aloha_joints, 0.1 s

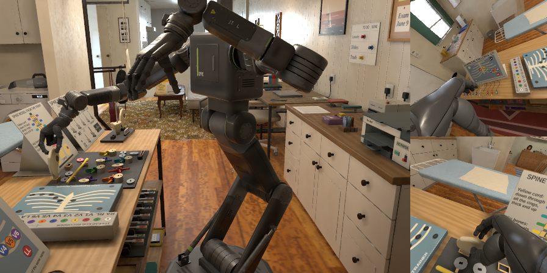R joints 46 42 -49 75 43 -54 67, 588 -297 890, 13 41 -90, 85 -51 -11, 24, tips 15 27 124, 24 66 126, 6 67 125, -10 40 66, -22 39 59. L joints 73 69 -45 112 72 -91 35, 424 354 1181, 0 1 -100, -100 0 0, 96, tips 15 12 123, 21 -106 124, 4 -106 125, -13 -107 122, -28 -104 102. Torso joints 366. Base. Camera 760 1106 1297, -51 -81 -27, -84 54 -2
[1.266, 1.212, -0.785, 1.953, 1.255, -1.584, 0.611, 1.00, 0.015, 0.012, 0.123, 0.021, -0.106, 0.124, 0.004, -0.106, 0.125, -0.013, -0.107, 0.122, -0.028, -0.104, 0.102, 0.797, 0.728, -0.853, 1.301, 0.756, -0.945, 1.161, 0.25, 0.015, 0.027, 0.124, 0.024, 0.066, 0.126, 0.006, 0.067, 0.125, -0.010, 0.040, 0.066, -0.022, 0.039, 0.059, 0.366, 0.000, 0.000, 0.000]

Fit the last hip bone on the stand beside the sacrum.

[1.266, 1.213, -0.785, 1.954, 1.256, -1.583, 0.611, 1.00, 0.015, 0.012, 0.123, 0.021, -0.106, 0.124, 0.004, -0.106, 0.125, -0.013, -0.107, 0.122, -0.028, -0.104, 0.102, 0.785, 0.719, -0.855, 1.281, 0.750, -0.921, 1.156, 0.15, 0.015, 0.032, 0.124, 0.024, 0.061, 0.126, 0.006, 0.063, 0.125, -0.011, 0.040, 0.066, -0.021, 0.039, 0.060, 0.366, 0.000, 0.000, 0.000]
